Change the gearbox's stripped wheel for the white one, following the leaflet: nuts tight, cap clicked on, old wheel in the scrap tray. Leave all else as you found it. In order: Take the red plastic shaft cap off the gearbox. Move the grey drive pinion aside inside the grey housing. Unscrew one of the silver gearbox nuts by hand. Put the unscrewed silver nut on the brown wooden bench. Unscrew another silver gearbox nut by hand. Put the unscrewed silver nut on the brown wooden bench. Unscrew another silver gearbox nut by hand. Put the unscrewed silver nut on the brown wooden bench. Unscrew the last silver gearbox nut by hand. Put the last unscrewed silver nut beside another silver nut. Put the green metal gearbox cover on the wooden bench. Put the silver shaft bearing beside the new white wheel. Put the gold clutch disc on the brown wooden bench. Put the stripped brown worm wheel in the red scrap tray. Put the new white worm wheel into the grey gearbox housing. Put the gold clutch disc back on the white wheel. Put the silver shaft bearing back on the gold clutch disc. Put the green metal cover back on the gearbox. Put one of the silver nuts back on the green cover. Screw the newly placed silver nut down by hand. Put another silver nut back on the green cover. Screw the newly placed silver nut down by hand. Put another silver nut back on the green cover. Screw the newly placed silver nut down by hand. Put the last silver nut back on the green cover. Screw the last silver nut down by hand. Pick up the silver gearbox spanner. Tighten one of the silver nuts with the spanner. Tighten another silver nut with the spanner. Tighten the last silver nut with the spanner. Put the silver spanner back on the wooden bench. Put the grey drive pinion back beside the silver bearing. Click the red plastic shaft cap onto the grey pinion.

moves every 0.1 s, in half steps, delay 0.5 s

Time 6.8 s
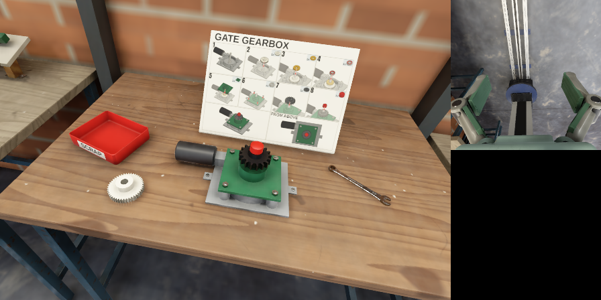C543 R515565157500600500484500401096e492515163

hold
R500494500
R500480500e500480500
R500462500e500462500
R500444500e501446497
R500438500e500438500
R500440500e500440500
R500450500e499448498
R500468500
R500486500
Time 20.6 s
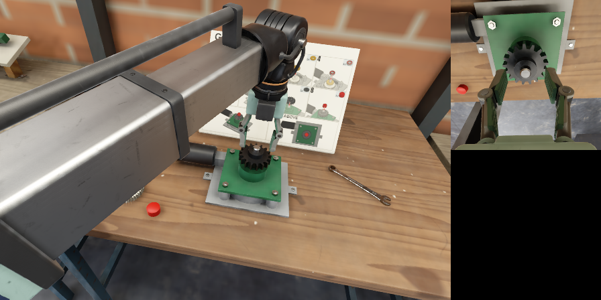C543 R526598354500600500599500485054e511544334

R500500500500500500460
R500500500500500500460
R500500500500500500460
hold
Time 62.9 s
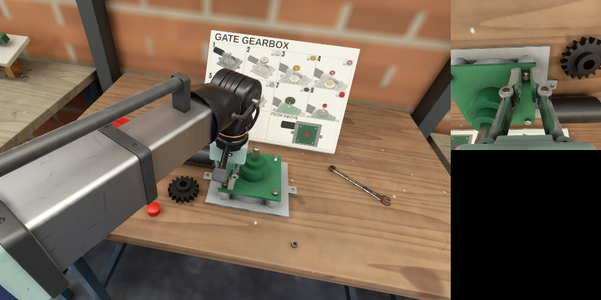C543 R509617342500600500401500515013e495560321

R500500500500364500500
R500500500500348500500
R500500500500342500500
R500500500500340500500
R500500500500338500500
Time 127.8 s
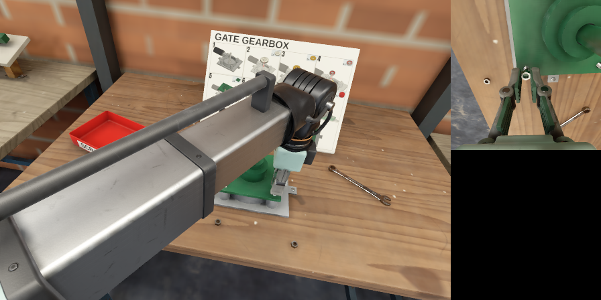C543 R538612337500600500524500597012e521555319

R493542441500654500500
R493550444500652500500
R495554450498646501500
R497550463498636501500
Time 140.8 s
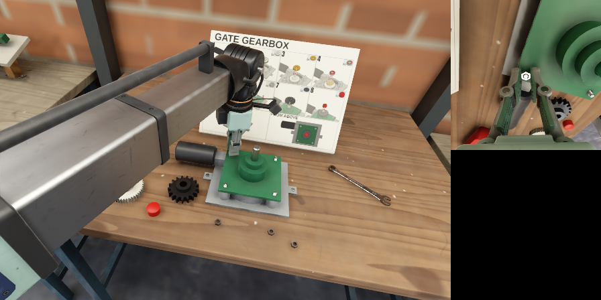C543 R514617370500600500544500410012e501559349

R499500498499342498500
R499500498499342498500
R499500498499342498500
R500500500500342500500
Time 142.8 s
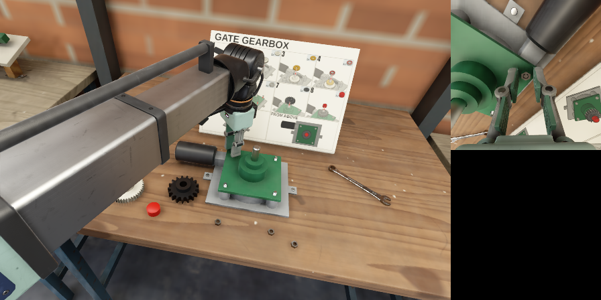C543 R514617370500600500459500591022e501559349

R500500500500658500500
R500500500500658500500
R500500500500658500500
R500500500500658500500
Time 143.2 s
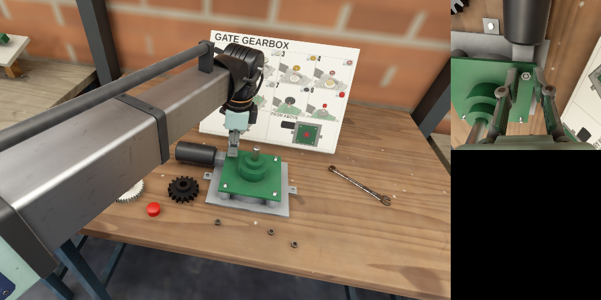C543 R514617370500600500534500594022e501559349

R500500500500658500500
R500500500500658500500
R500500500500658500500
R500500500500658500500
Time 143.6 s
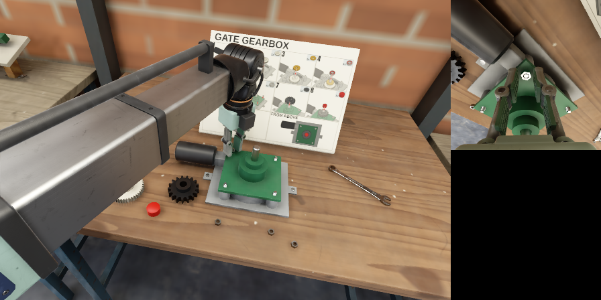C543 R514617370500600500594500535022e501559349

R500500500500658500500
R500500500500658500500
R500500500500658500500
R500500500500658500500
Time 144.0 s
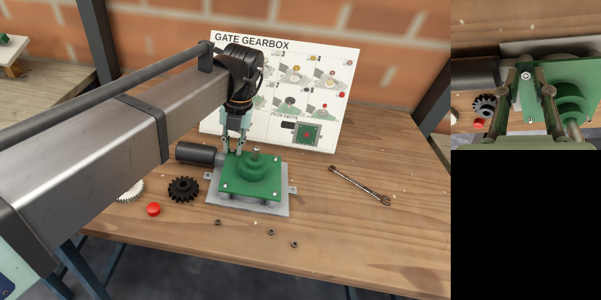C543 R514617370500600500592500460022e501559349

R500500500500658500500
R500500500500658500500
R500500500500658500500
R500500500502658499500
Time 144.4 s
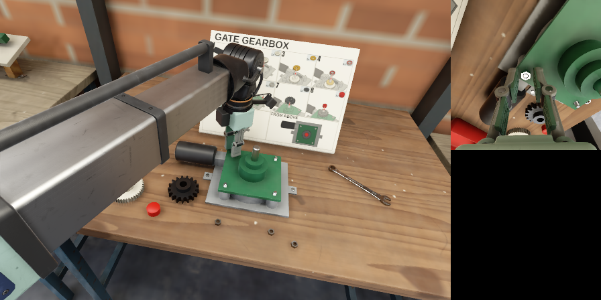C543 R514617370500600500518500402022e501559349

R500500500502658499500
R500500500500658500500
R500500500500628500500
R500500500500582500500
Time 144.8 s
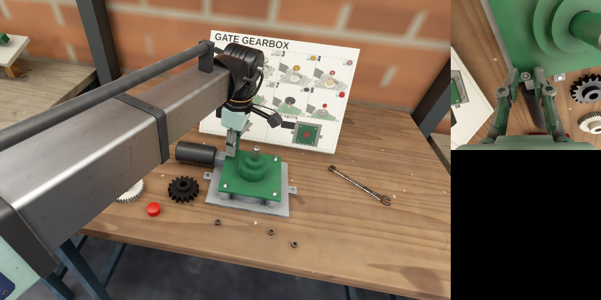C543 R514617370500600499445500416022e501559349

hold
hold
hold
hold
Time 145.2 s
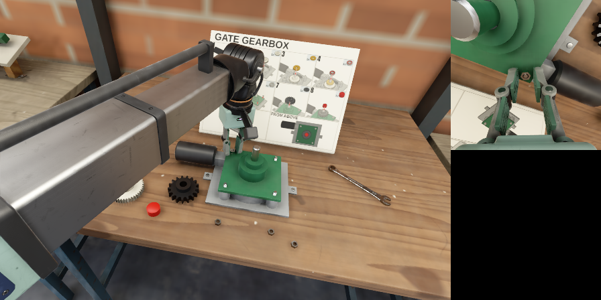C543 R514617370500600500400500492022e501559349

R500500500500500500479
hold
hold
hold
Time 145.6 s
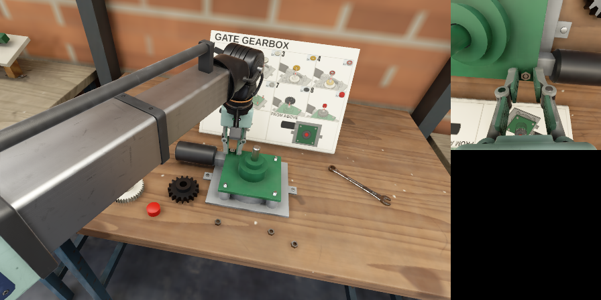C543 R514617370500600500400500502022e501559349

R500500500500488500500
R500500500500446500500
R500500500500400500500
R500500500500366500500
R498500501500350500500
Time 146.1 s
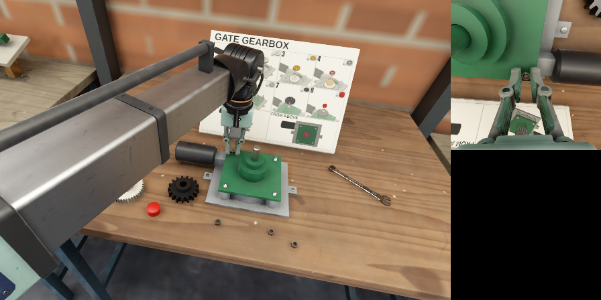C543 R514617370500600500400500502013e501559349

R498500501500344500500
R498500501500342500500
R498500501500342500500
R500500500498342501500
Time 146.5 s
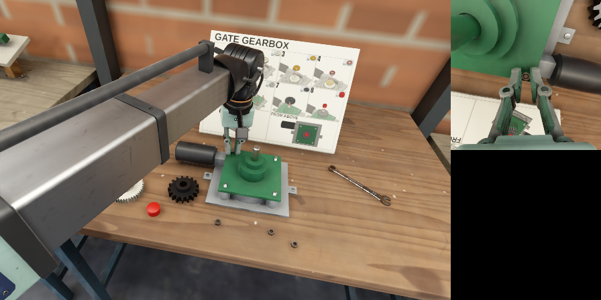C543 R514617370500600500408500461012e501559349

R500500500498342501500
R499500498498342501500
R497500499500342500500
R497500499500342500500
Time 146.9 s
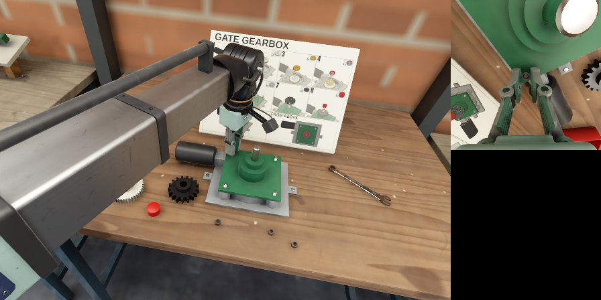C543 R514617370500600500459500409012e501559349

R499500498500342500500
R499500498500342500500
R499500498498342501500
R499500498500342500500
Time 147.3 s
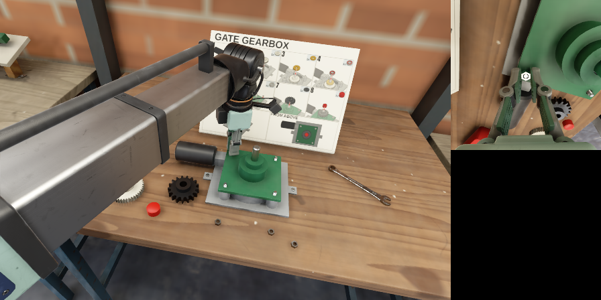C543 R514617370500600500553500415012e501559349

R499500498500342500500
R499500498500342500500
R499500498500342500500
R499500498499342498500
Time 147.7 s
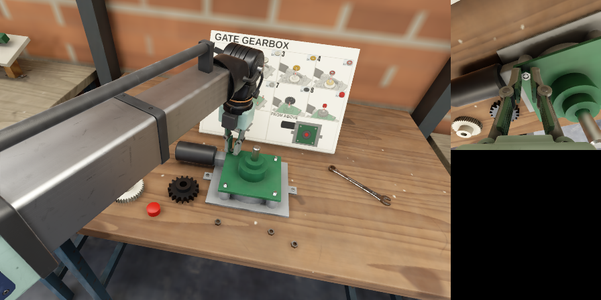C543 R514617370500600500597500476012e501559349

R500500500499342498500
R500500500499342498500
R500500500500342500500
R500500500500352500500
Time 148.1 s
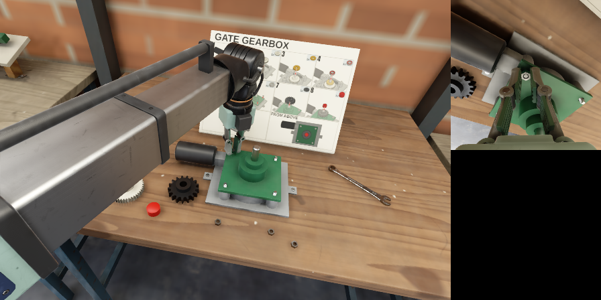C543 R514616370500600500581500559012e501559349

R500500500500394500500
R500500500500442500510
R500500500500476500509
hold
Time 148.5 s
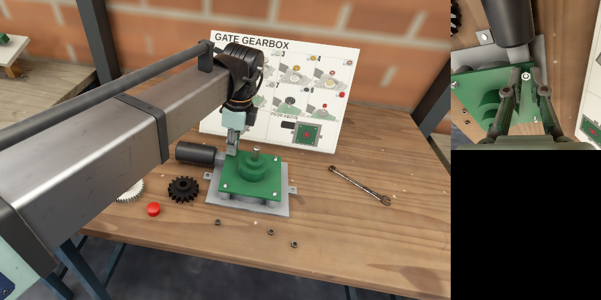C543 R514616370500600500496500600012e501559349

hold
R500500500500512500500
R500500500500554500500
R500500500500600500500
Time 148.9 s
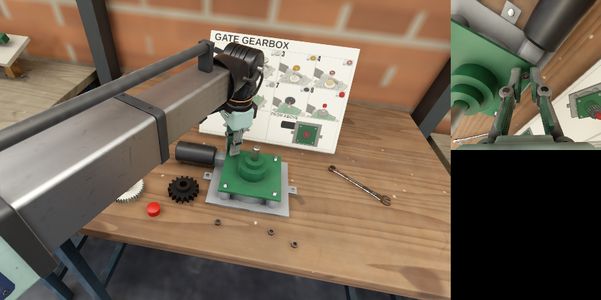C543 R514616370500600500453500588022e501559349

R500500500500634500500
R500500500500650500500
R500500500500656500500
R500500500500658500500
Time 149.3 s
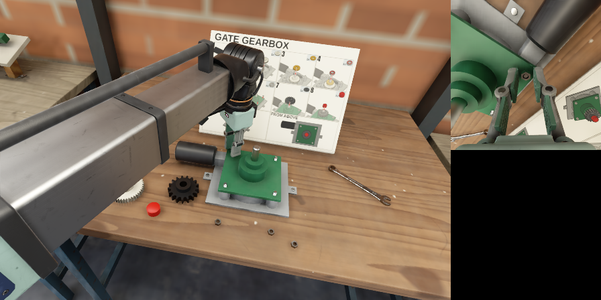C543 R514616370500600500454500589022e501559349

R500500500500658500500
R500500500500658500500
R500500500500658500500
R500500500500658500500
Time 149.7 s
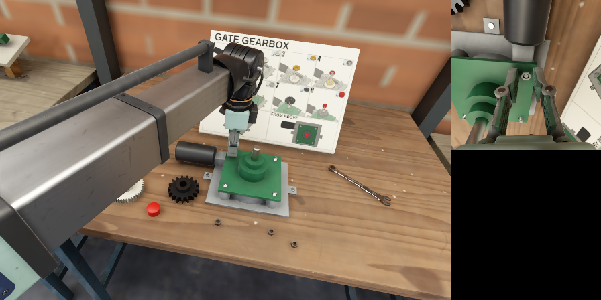C543 R514616370500600500523500597022e501559349

R500500500500658500500
R500500500500658500500
R500500500500658500500
R500500500500658500500
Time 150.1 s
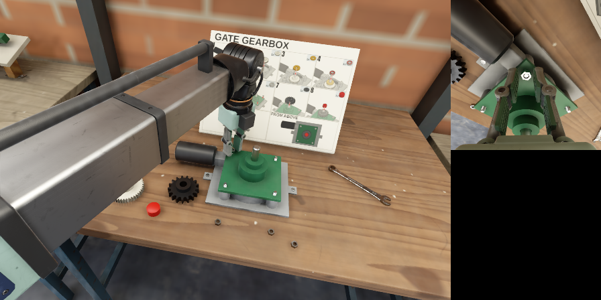C543 R514616370500600500589500545022e500559349

R500500500500658500500
R500500500500658500500
R500500500500658500500
R500500500500658500500
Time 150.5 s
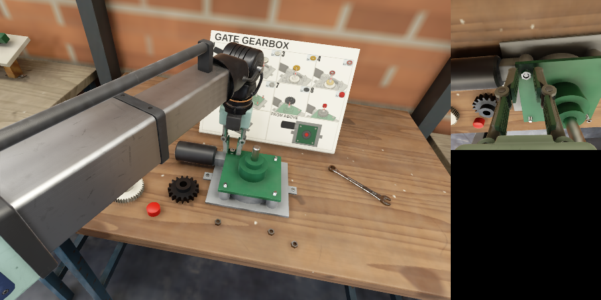C543 R514616370500600500592500460022e500559349

R500500500500658500500
R500500500502658499500
R500500500502658499500
R500500500500658500500
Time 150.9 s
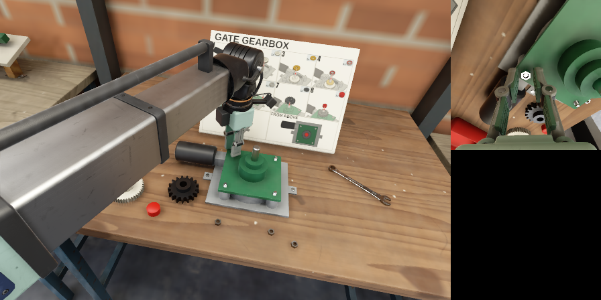C543 R514616370500600500529500404022e501559349

R500500500500658500500
R500500500500648500479
R500500500500606500500
hold
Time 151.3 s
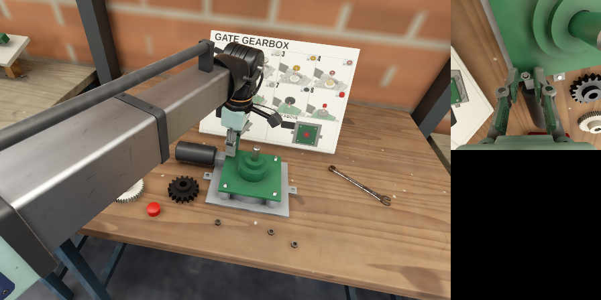C543 R514616370500600500436500423022e501559349

hold
R500500500500496500500
R500500500500450500500
R500500500500402500500
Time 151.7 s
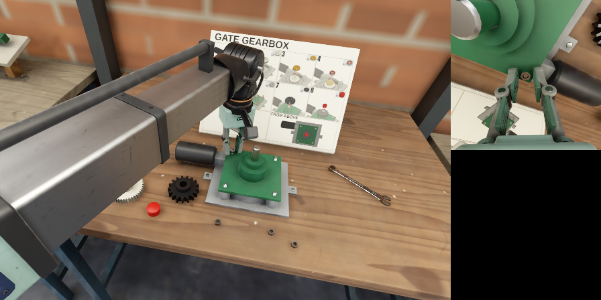C543 R514616370500600500401500485017e501559349

R500500500500366500500
R500500500500350500500
R500500500500344500500
R500500500500342500500
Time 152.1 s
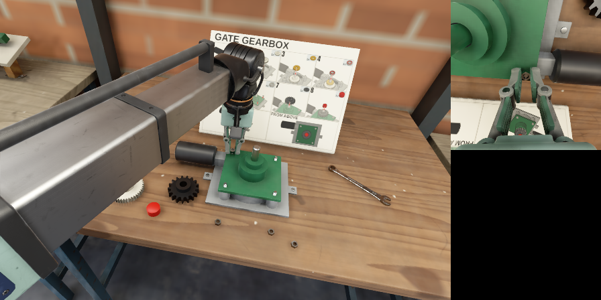C543 R514616370500600500400500499012e501559349

R500500500500342500500
R500500500500342500500
R500500500500342500500
R499500498500342500500
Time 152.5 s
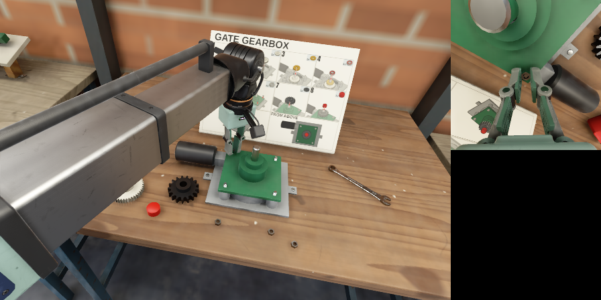C543 R514616370500600500424500435012e501559349

R499500498500342500500
R499500498498342501500
R499500498498342501500
R499500498500342500500
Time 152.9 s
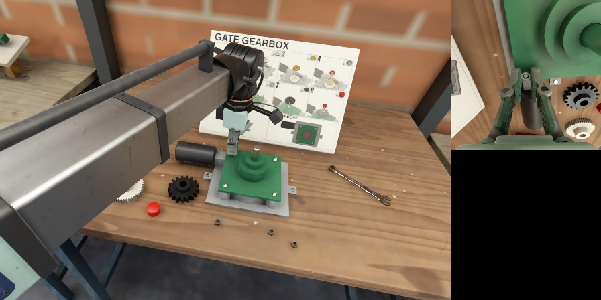C543 R514616370500600500501500400012e501559349

R499500498500342500500
R499498498500342500500
R499498498499342498500
R499498498499342498500
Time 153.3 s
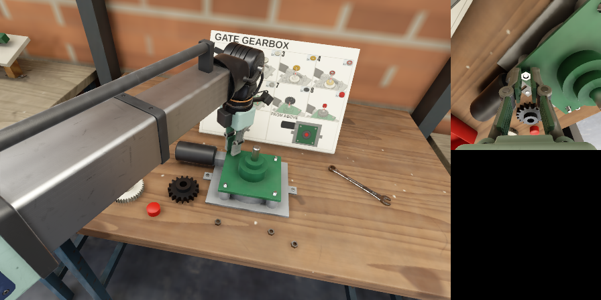C543 R514616370500600500577500437012e501559349

R499498498500342500500
R500498500500342500500
R500498500500342500500
R500498500500340500500
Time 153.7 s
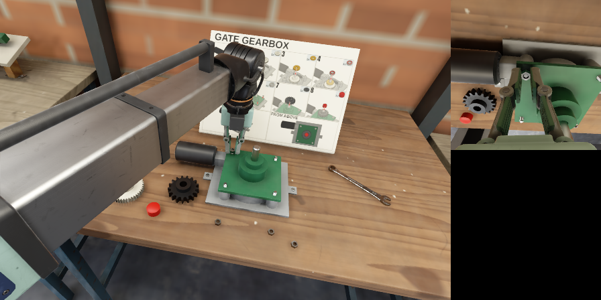C543 R514616370500600500596500529012e501559349

R500498500500340500500
R500498500500352500500
R500498500500396500500
R500500500500442500500
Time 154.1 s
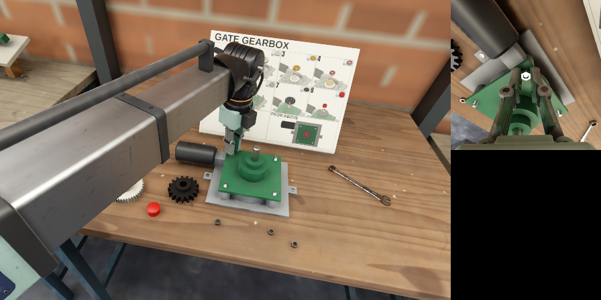C543 R514616370500600500549500587012e501559349

hold
hold
hold
R500500500500500500510
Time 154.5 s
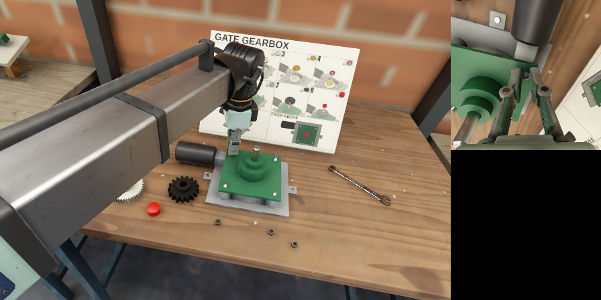C543 R514616370500600500461500592012e501559349

R500500500500500500509
hold
hold
hold
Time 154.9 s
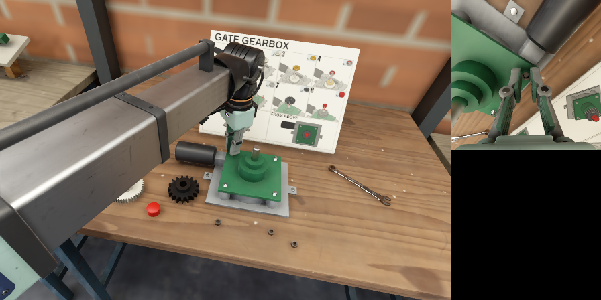C543 R514616370500600500452500588012e501559349

R500500500500530500500
R500500500500578500500
R500500500500620500500
R500500500500644500500
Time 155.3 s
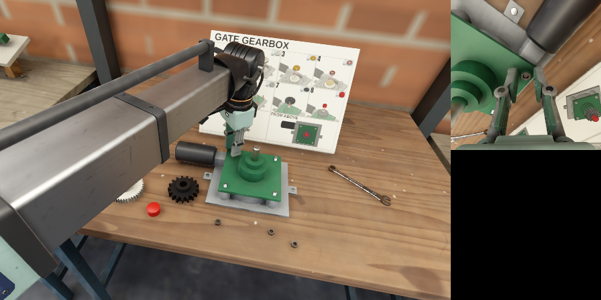C543 R514616370500600500452500588022e501559349

R500500500500654500500
R500500500500656500500
R500500500500658500500
R500500500500658500500
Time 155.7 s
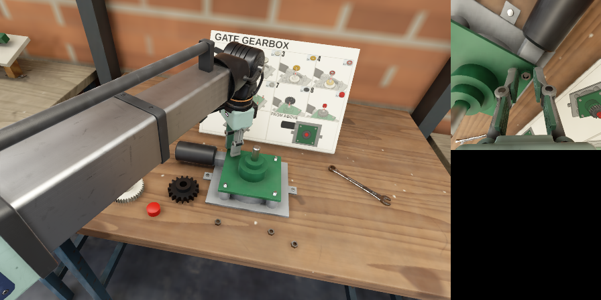C543 R514616370500600500482500598022e501559349

R500500500500658500500
R500500500500658500500
R500500500500658500500
R500500500500658500500
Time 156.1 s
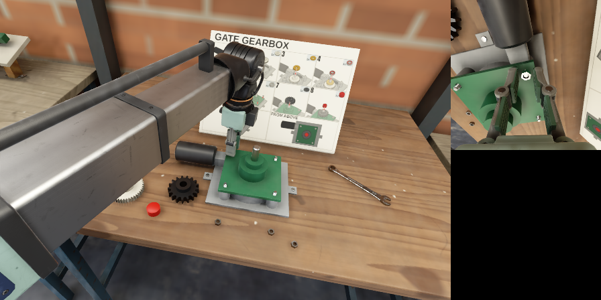C543 R514616370500600500562500578022e501559349

R500500500500658500500
R500500500500658500500
R500500500500658500500
R500500500500658500500
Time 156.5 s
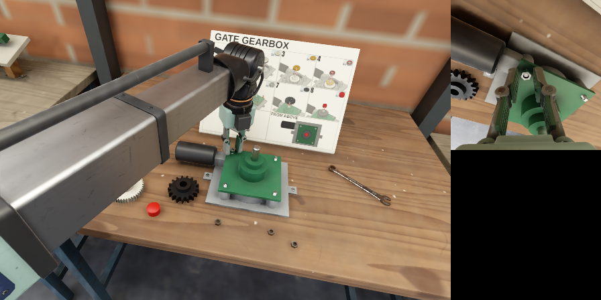C543 R514616370500600500599500514022e501559349

R500500500500658500500
R500500500500658500500
R500500500500658500500
R500500500500658500500
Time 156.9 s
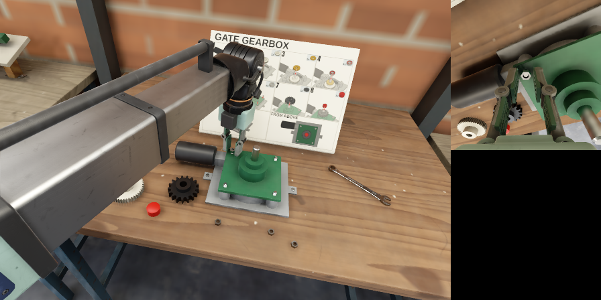C543 R514616370500600500566500425022e501559349

R500500500500658500500
R500500500500658500500
R500500500500658500500
R500500500500658500479
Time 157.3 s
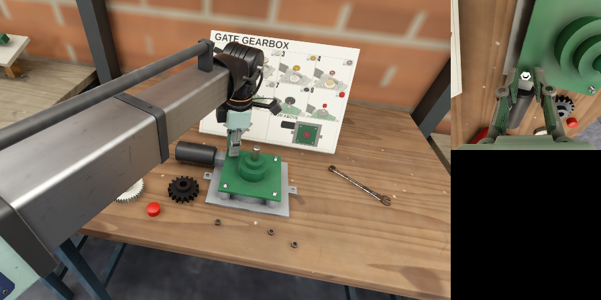C543 R514616370500600500485500401022e501559349

R500500500502628499500
R500500500502582499500
hold
hold
